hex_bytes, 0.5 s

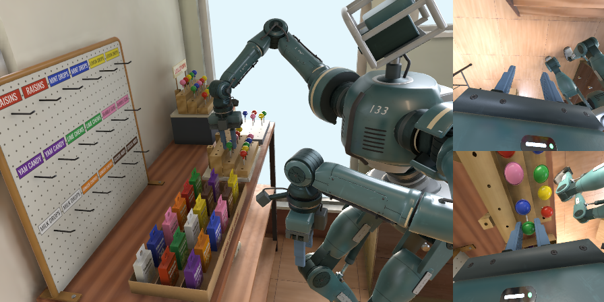R -37 566 1204, 7 100 -3, 97 -8 -24, 24. L 121 562 625, 0 100 0, 42 0 91, 53. Base. Camera 686, -4 44 90, 100 9 0

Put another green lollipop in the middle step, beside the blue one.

8027FB84B800800800D00800800800800800800850800800800
